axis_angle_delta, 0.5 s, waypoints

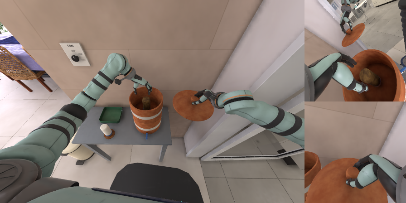R 458 -162 372, 18 54 -82, 95 -32 0, 27, tips 13 19 105, 18 60 106, 3 58 106. L 502 117 350, -4 -2 -100, -14 99 -1, 63, tips 12 -2 104, 18 -77 106, 4 -77 105. Base. Head 7 47. Camera 91 9 758, 65 8 -76, 12 -99 -1

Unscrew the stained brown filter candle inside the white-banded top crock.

right position: -0.1 -0.1 0.2; rotation: -0.86 -0.36 0.35 0.1; gripper: 1.3; thumb: 0.3 2.3 -0.7; index: -0.1 -1.3 -0.3; middle: 0.1 -0.9 -0.3
left position: 0.6 -1.8 -7.4; rotation: 0.14 -0.37 -0.92 6.6; gripper: 6.3; thumb: 0.0 0.0 0.0; middle: 0.0 0.0 0.0
base: 0.0 0.0 0.0
